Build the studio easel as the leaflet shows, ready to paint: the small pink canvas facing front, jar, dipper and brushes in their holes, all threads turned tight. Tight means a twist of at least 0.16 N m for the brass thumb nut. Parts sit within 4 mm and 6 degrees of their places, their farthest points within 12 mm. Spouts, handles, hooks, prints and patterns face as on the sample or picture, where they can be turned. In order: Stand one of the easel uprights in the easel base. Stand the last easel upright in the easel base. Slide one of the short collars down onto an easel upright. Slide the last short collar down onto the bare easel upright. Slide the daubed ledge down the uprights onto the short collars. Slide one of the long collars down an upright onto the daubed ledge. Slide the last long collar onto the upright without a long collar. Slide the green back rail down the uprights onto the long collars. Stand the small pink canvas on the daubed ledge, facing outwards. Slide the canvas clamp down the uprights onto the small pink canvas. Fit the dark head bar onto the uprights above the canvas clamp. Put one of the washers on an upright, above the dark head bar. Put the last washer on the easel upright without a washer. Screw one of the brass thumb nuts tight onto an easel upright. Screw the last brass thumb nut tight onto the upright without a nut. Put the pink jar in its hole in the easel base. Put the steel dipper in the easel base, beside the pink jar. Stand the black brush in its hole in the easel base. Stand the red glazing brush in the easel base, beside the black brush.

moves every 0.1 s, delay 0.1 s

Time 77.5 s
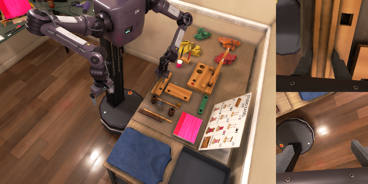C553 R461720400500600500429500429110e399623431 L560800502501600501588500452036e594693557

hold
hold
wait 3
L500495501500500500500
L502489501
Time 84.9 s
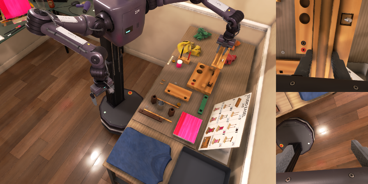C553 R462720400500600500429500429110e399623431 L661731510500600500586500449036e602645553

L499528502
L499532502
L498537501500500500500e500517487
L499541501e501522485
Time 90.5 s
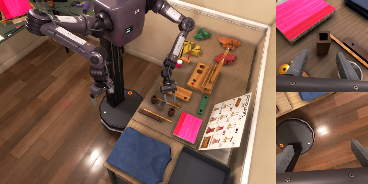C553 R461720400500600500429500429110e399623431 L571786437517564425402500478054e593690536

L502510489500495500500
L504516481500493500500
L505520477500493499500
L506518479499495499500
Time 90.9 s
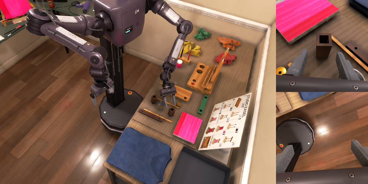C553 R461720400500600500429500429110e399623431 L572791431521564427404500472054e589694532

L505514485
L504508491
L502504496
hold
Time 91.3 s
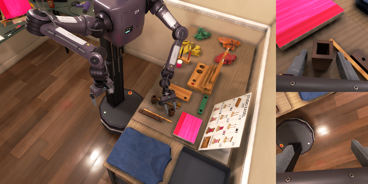C553 R461721400500600500429500429110e399623431 L573798423525564427405500468054e582700525

L500500501
L500499501500500500460
L500499501500500500460
L500499501500500500460
hold
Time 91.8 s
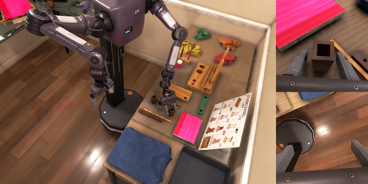C553 R461720400500600500429500429110e399623431 L574798423525564427405500468054e582701525

hold
L500499501500500500461
hold
hold
hold
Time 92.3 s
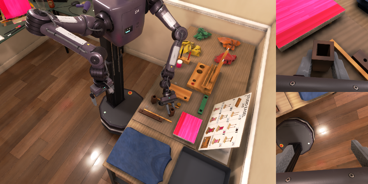C553 R461720400500600500429500429110e399623431 L574798423525564427405500468032e582701525

hold
L500494502
L502488503
L507478507501498501500
L513468512501495501500
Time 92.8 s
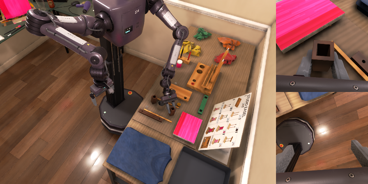C553 R461721400500600500429500429110e399623431 L574795424525564428406500467032e583699525

L522460519502491502500
L529457526503489502500
L533456531503488502500
L535458534502487501500
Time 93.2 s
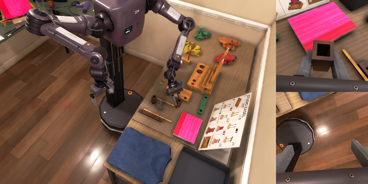C553 R461720400500600500429500429110e399623431 L585777432533568434411499455032e593690536

L536460536502486501500
L537460537502486500500
L537460537501487500500e506481533
L537461537500488499500e504479531
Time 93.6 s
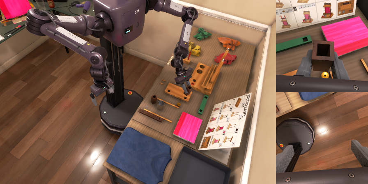C553 R461720400500600500429500429110e399623431 L602759447545570444422500437032e599681553

L537461536500488499500e501483530
L538460536500488499500e499484528
L538460535500489499500
L539459533499490498500
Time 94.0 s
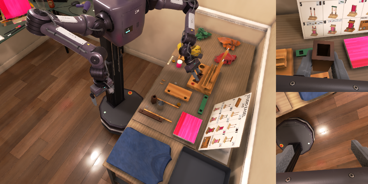C553 R461720400500600500429500429110e399623431 L619742461555569452434501425032e601673567

L539459532498490498500
L536459531498491498500
L533460529499493498500
L528464526499495498500
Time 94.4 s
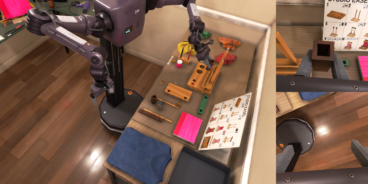C553 R461720400500600500429500429110e399623431 L636724474563566459445500416032e599666579

L520473520499496499500
L512484513
L505492506500499499500
hold
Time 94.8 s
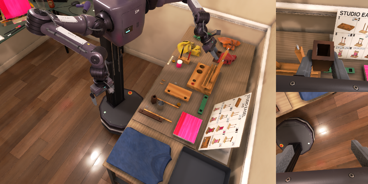C553 R461720400500600500429500429110e399623431 L644714481566565461449500414032e597662585

hold
hold
hold
hold
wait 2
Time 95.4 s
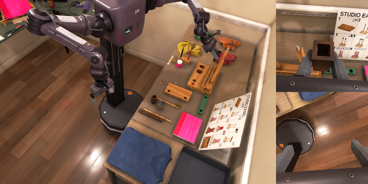C553 R461720400500600500429500429110e399623431 L644714481566564461449500414032e597662585

hold
L506500505
L515500509
L527500514
L535501518
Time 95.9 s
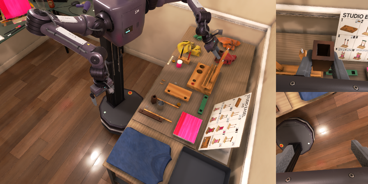C553 R461720400500600500429500429110e399623431 L649714483566564461449501414032e596662587

L532504517
L523507513
L512510507
L503513503
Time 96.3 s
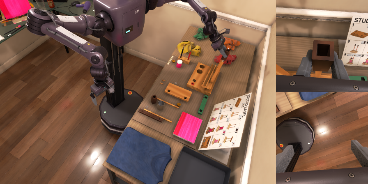C553 R462720400500600500429500429110e399623431 L662717489566564461449500414032e595662589

L498514501
L498512500
L499508500
L499505501
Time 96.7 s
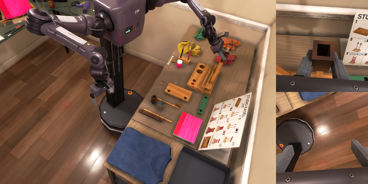C553 R461720400500600500429500429110e399623431 L662723489566564461449501414032e595663589

hold
hold
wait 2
L499503500
L499508501
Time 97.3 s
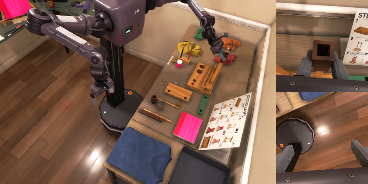C553 R462720400500600500429500429110e399623431 L662724489566564461449500414032e595664589

L498516501
L498523501e503502495
L498528502
L498530502
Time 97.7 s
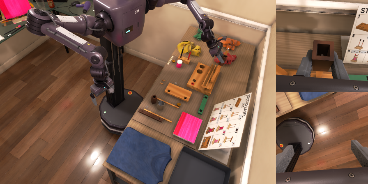C553 R462720400500600500429500429110e399623431 L662731489566564461449501414032e595665588

L497535501
L498538501
L498542501
L499545501
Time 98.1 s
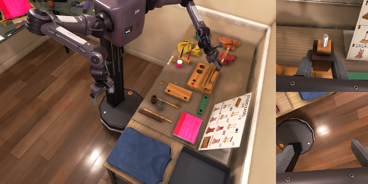C553 R462720400500600500429500429110e399623431 L662747490566564461449501414032e596669585

L499546501
L499544501
L498540500
L498534501
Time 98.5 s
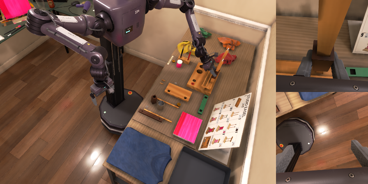C553 R462720400500600500429500429110e399623431 L662767490566564461449500414032e597677578

L498524501
L499515501
L499508501
L499504500
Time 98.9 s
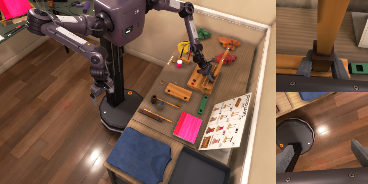C553 R462720400500600500429500429110e399623431 L662779490566564461449500414032e597683573

hold
L499500501500500500519
hold
hold
hold
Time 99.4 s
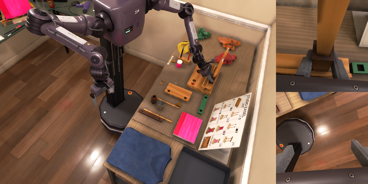C553 R461720400500600500429500429110e399623431 L662780489566564461449501414032e596684572

hold
hold
hold
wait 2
L496496502
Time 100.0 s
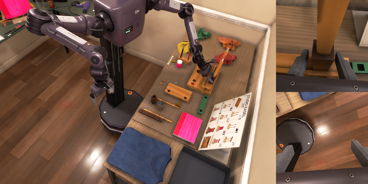C553 R462720400500600500429500429110e399623431 L662781490566564461449501414051e596684572

L491492505
L483486508
L475483509500500500504
L465484506e498487516
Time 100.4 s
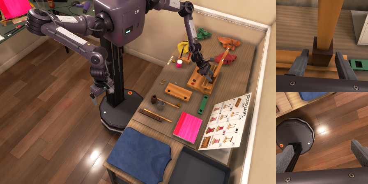C553 R462720400500600500429500429110e399623431 L658777491566564461449501414051e596682576

L456488501
L450495493500501500500
L445503488500502501500
L443506483500503501500
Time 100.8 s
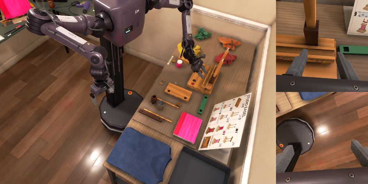C553 R461720400500600500429500429110e399623431 L639772493566564461449501414055e595678582

L442507481501505502500
L443508480501507503500
L443509479501508503500e502513481
L443509478501510503500e502513478
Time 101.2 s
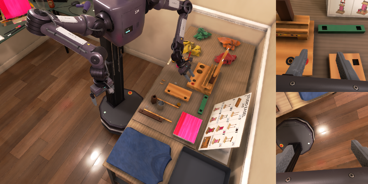C553 R461720400500600500429500429110e399623431 L614776485561567457442500418055e595683578

L443508478501511503500
L442509479502512503500
L442508479501513502500
L442507479501514501500
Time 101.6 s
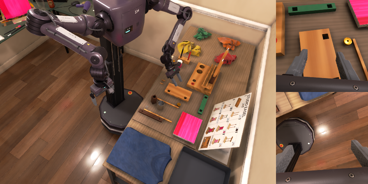C553 R461720400500600500429500429110e399623431 L588780476550571450430499429055e595690569

L442506481501514501500
L441505482500514500500
L441505483500513500500
L446505485500512500500
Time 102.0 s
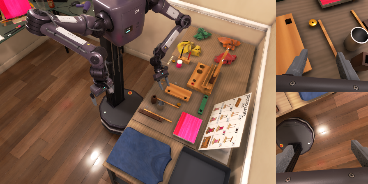C553 R461720400500600500429500429110e399623431 L561783468538572441416499445055e592697555

L453504488500510499500
L467502493500507499500
L479501496500504500500
L490500499
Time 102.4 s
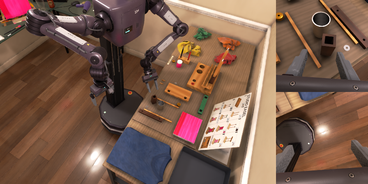C553 R461721400500600500429500429110e399623431 L541785463529572437409500458055e587703542

L498500501499501500500
hold
L500499501
L500500501
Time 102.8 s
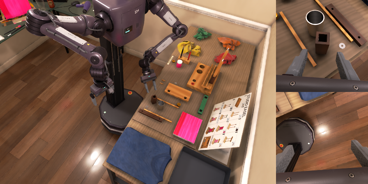C553 R461720400500600500429500429110e399623431 L538785463528571436408500460055e586704541

L502505497
L505511492501500501500
L508518485501501501500
L510523482
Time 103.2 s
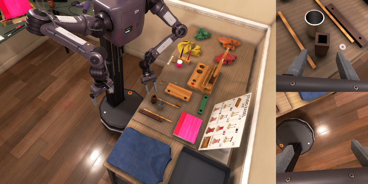C553 R461720400500600500429500429110e399623431 L539788460528572436408500460055e585705542

L509521484
L507516488
L504510492
L502504496
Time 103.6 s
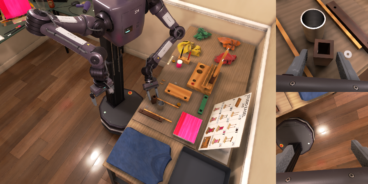C553 R461721400500600500429500429110e399623431 L543797453527572436408500461055e581709540

L501501499
hold
hold
L500499501500500500460
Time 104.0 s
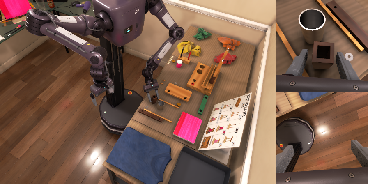C553 R461720400500600500429500429110e399623431 L543798451527572436408500461055e580709540

L500499501500500500460
L500499502500500500460
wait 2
L500500501499500500460
L500500501499500500468
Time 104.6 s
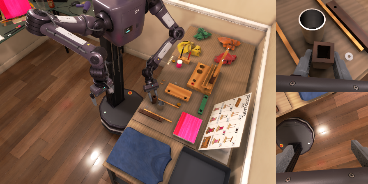C553 R461720400500600500429500429110e399623431 L543798451527572436408500461032e580709540

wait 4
L500500501500500500500
hold
hold
L500495501
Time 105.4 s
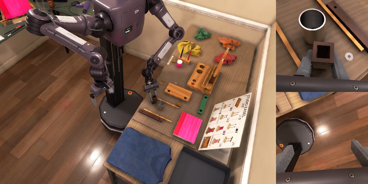C553 R461720400500600500429500429110e399623431 L544798451527572436408500461032e580709540

L502490502
L508480505
L516471509501499500500
L526466514501497500500
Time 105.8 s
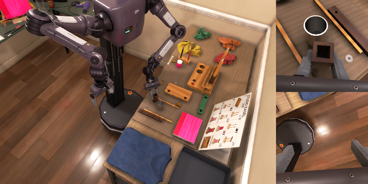C553 R461721400500600500429500429110e399623431 L546792452527572437408500461032e583707542

L535463519501496500500
L541463522501496500500
L544465524502496500500
L545468525502495500500
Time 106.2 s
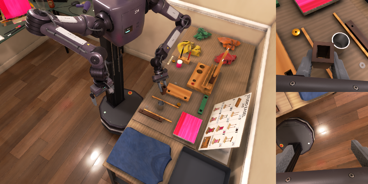C553 R461720400500600500429500429110e399623431 L562776460530574440410501456032e592697556

L546470525502494500500
L547471526501494499500
L548472526501493499500
L549472526501492500500
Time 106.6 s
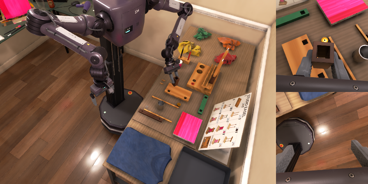C553 R461720400500600500429500429110e399623431 L584763470536575444415503448032e596684574

L548473527501493500500
L549474527500492499500
L548474527500492499500
L548473526500491500500
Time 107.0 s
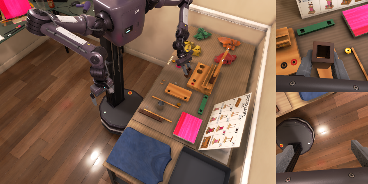C553 R461720400500600500429500429110e399623431 L606751481543575450422503438032e594673587

L548472526500491500500
L548472526499491499500
L548471526499490499500
L548470526499490499500
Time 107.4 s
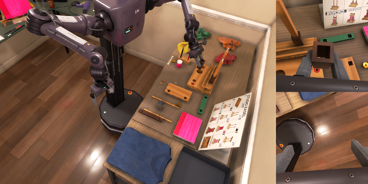C553 R461720400500600500429500429110e399623431 L628739491550574455431503428032e591665596

L547469526498491499500
L545468526498491500500
L543467525498491500500
L539469524498492499500
